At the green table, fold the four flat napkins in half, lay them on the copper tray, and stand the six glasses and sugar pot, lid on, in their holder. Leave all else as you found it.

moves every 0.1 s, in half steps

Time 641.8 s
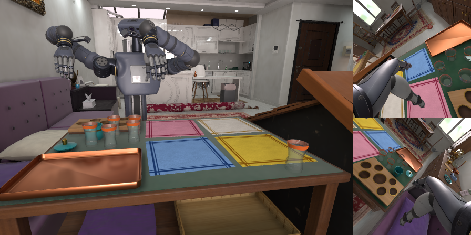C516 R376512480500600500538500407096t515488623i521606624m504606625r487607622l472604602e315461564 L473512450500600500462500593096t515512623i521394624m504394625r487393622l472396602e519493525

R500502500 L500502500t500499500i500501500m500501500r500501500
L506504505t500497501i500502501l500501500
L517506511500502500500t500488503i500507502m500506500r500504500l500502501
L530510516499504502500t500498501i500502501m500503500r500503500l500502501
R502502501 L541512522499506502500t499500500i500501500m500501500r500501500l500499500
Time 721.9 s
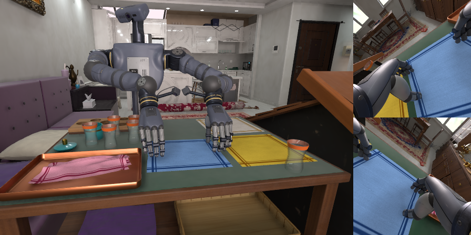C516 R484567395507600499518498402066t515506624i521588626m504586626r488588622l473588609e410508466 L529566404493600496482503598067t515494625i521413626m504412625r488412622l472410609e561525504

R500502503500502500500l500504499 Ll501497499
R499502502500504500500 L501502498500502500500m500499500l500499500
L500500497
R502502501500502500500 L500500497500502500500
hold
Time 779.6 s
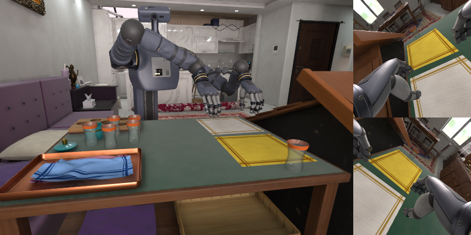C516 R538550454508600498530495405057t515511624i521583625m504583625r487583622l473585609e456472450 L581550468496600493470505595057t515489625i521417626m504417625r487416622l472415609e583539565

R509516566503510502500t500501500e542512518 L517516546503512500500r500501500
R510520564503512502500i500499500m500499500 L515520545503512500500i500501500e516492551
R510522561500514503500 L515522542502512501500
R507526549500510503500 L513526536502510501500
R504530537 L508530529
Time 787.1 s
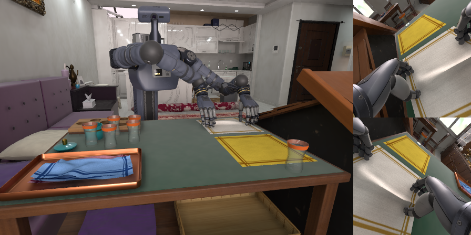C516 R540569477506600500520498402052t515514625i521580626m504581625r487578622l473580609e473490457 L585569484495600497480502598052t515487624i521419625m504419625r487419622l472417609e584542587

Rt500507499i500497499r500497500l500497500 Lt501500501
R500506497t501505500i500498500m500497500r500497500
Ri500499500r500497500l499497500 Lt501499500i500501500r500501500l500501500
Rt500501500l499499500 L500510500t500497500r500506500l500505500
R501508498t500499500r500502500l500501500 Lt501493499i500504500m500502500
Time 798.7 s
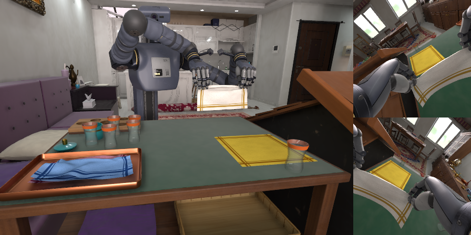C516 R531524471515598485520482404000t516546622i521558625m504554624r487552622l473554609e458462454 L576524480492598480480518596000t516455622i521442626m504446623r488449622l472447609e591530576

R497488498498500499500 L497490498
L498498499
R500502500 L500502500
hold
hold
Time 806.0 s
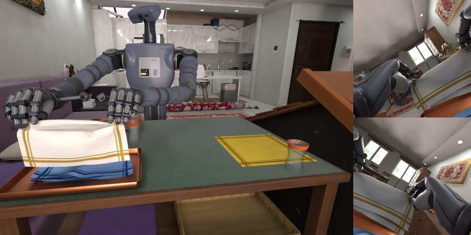C516 R416533354526555421510417445000t516546622i521558625m504554624r487552622l473554609e375528481 L460535362501556417491583556000t516455622i521442626m504446623r488449622l472447609e511533477

R496504482493502499500 L502510484493500499500
R492504481493504499500 L504510485494500498500e493484492
R494510482e583518492 L502508484496500499500e492480491
R496522482496502499500 L504510482494500501500e486480492
R498520480494502498500 L502512481493500499500e481480492
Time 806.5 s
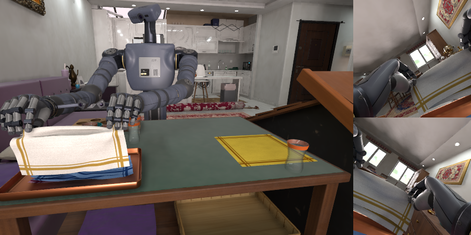C516 R416537350526552418509415449000t516546622i522558625m504554624r487552622l473554609e397536480 L461537357502551414492586551000t516455622i521442626m504446623r488449622l472447609e507529475

R502508484492500497500 L501508486e485484493
R502504494496500499500 L499504494498500499500
hold
L502502501
hold
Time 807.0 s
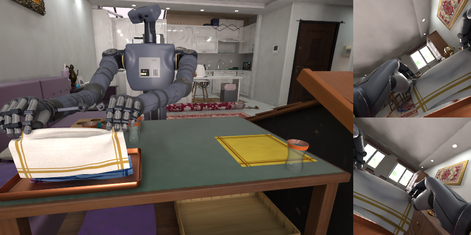C516 R416538348526549417508413451000t516546622i522558625m504554624r487552622l473554609e401534478 L461537356502550413492587549000t516455622i521442626m504446623r488449622l472447609e505527475

hold
R500502497
R501502496
L500504497
L500504497
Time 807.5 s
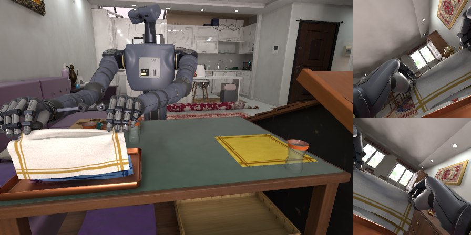C516 R416538348526549417508413451000t516546622i522558625m504554624r487552622l473554609e402533478 L461538355502550413492587549000t516455622i521442626m504446623r488449622l472447609e505527475

hold
hold
hold
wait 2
R498508499502500501500 L500506500502500501500
R498512499504500501500 L500510500
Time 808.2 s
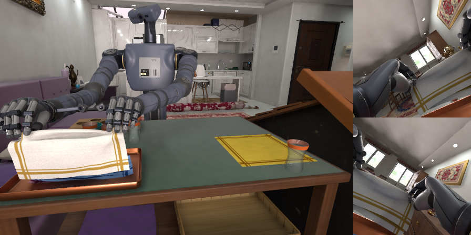C516 R416538348526550417508413451000t516546622i522558625m504554624r487552622l473554609e401533478 L461538355502550413492586550000t516455622i521442626m504446623r488449622l472447609e505527475

R500516497506500502500 L500514500504500501500e502492497
R500520497507500501500 L500518500507500501500e503488492
R501524498509500502500 L501522498509500502500
R502528501509500502500 L500524500510500503500
R499526504512500502500 L496522505512500502500e507498498
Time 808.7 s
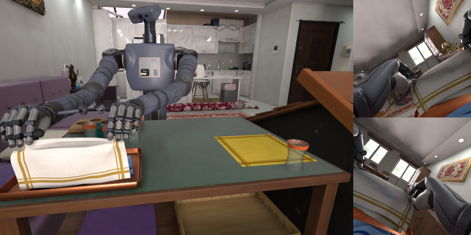C516 R416544348525557422510418443000t516546622i522558625m504554624r487552622l473554609e400532478 L461544356501557418490582556000t516455622i521442626m504446623r488449622l472447609e505526474

R497524508513500503500 L497522510512500502500e515498497
R495520509512500502500 L498518512512500502500e518500499
R497522513512500502500 L496518515512500502500e518500499
R499522514512500502500e457504509 L498518516512500502500e520500498
R499520517510500500500e461502510 L499516517512500502500e521502496
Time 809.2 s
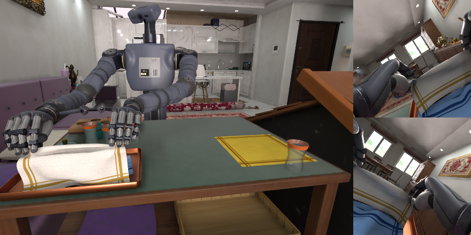C516 R415550352523566428511425435000t516546622i522558625m504554624r487552622l473554609e390535480 L461549360500566424489575565000t516455622i521442626m504446623r488449622l472447609e509527474

R502516520511498499500e473508512 L498514519512500502500e518502499
R499514520510498500500e489518514 L497512520510500503500
R497514520510500500500e500526516 L495512522510500503500
R494512521510502500500 L497512523510500500500
R494510521510500500500 L497510523510500500500
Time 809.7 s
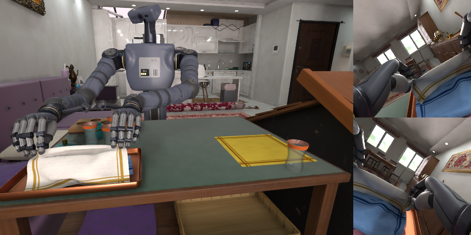C516 R415553358523572434512431429000t516546622i522558625m504554624r487552622l473554609e387541485 L460552366499572431488569572000t516455622i521442626m504446623r488449622l472447609e514529475

R495510522509500502500e506522515 L497510523509500502500
R495512522510500503500e509522515 L495512522509500502500
R497514523512500502500e503518512 L495514522512500502500
R495512522512500502500 L495512522512500502500
R495512522510500503500 L495512522510500500500
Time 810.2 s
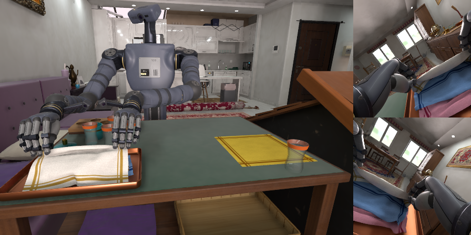C516 R413556365522579442513439422000t516546622i522558625m504554624r487552622l473554609e388546489 L458555372498579438487561578000t516455622i521442626m504446623r488449622l472447609e517531476

R497510520509500502500 L497512520509500502500
R498510516507500501500 L499510517509500502500
R497510513507500501500 L500508513507500501500
R498508512507500501500 L498508509504500501500
L498506506
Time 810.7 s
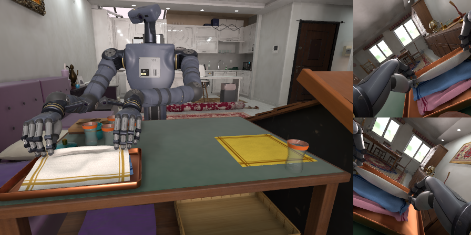C516 R412558369520583448514445418000t516546622i522558625m504554624r487552622l473554609e387549491 L458557377497583444486556582000t516455622i521442626m504446623r488449622l472447609e518532476

hold
hold
hold
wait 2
R500500503 L500500500
hold
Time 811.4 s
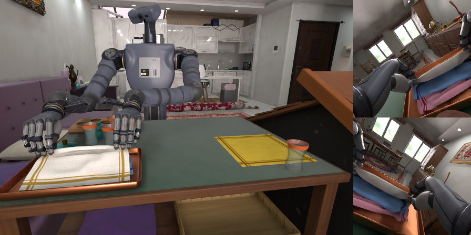C516 R413558370520583448514445417000t516546622i522558625m504554624r487552622l473554609e387549491 L458557377497583444486555582000t516455622i521442626m504446623r488449622l472447609e518533476

hold
hold
L499502502502500501500
R500502503 L499500504503500500500
R499500507502500501500 L499498507503500500500
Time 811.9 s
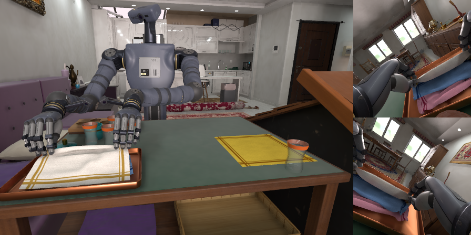C516 R413558370521583448514445417000t516546622i522558625m504554624r487552622l473554609e387549491 L457557378497583445486554583000t516455622i521442626m504446623r488449622l472447609e519532476

R498500509504500501500 L498496509503500500500
R498500509 L500496510504500501500
R498502509503500500500e510506503 L500496510504500501500
R498502509504500501500e512504502 L498496509504500501500
R501500508e506502502 L499498507
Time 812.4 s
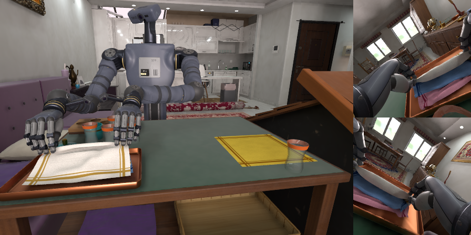C516 R412558373520585451514448416000t516546622i522558625m504554624r487552622l473554609e389551492 L457555380496585448486551585000t516455622i521442626m504446623r488449622l472447609e520532476

R501500506502500501500e502500501 L499498507503500500500
R499502504e501500498 L499500504
hold
L500502500
hold
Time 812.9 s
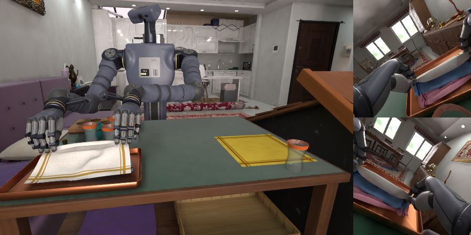C516 R412558374520586452514449415000t516546622i522558625m504554624r487552622l473554609e389551493 L457555381497586449486550585000t516455622i521442626m504446623r488449622l472447609e520532476

hold
hold
hold
hold
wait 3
R499500502
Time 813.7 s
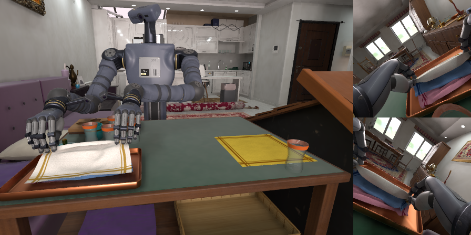C516 R412558374520585452514449415000t516546622i522558625m504554624r487552622l473554609e389551493 L457555381497586449486550585000t516455622i521442626m504446623r488449622l472447609e520532476

R500500503501500498500t501507497i499492497m501500500r500502500l500502501 L500502503t501491496i499510496m500499500r500497500l500498500
Rt500494501i499501499m500507501r500509500l499508501 Lt500504500i499501498m500493501r500491500l499491501
R502500501t499482502i499508500m500513501r500514500l500515500 Lt499517502i500492499m500487502r500484501l500488500
R499500502502500501500t499479503i500510500m500513501r500510500l500510500 L500500500502500501500t500520503i500490500m500488502r500488500l500487500
Ri500509501r500509500l501507499 L500500503t500516502i500490501r500491500l501491499
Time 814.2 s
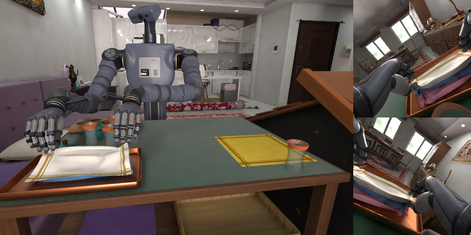C516 R412557374520586453514450415018t515532624i521564625m504565625r487564622l472566610e389551493 L457555381496586449486550586018t515468624i521436625m504434625r488435622l472435610e520532476

R499500502l500505500 Ll500494500
Rt500499500i500501500m500499500r500503500l500503500 Lt500501500i500499500r500498500l500498500
R500502503i500499500m500499500 Li500501500
R500500503503500500500t500499500i500502500m500502500r500502500l500502500 L499500502t500501500i500499500m500498500r500498500l500498500
R499494504504500501500t500498500i500502500e509498495 L498496506503500500500
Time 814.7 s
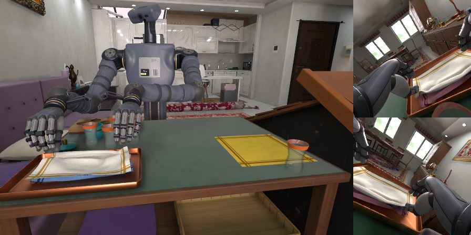C516 R412557375520586454514451414027t515526624i521568626m504568625r487569622l473570609e389551493 L457554382496586449486550586027t515474625i521432626m504432625r488431622l472429609e520532476

R499488507504500501500t500496500i500504500m500504500r500504500l500504500e515498494 L498492509506500502500t500503500i500497500m500497500r500497500l500497500
R500486513507500501500e513496493 L498488512509500502500t500503500i500497500m500497500r500497500l500497500
R499484514512500502500t500496500i500503500m500503500r500503500l500504500e512492492 L499486514510500500500t500503500i500497500l500497500
R497480513512500502500t500497500i500503500m500503500r500503500l500503500e513490487 L499484514512500502500t500504500i500496500m500497500r500497500l500496500
R497478513512500502500t500497500i500503500m500503500r500503500l500503500e514488486 L500482513512500502500e505480491
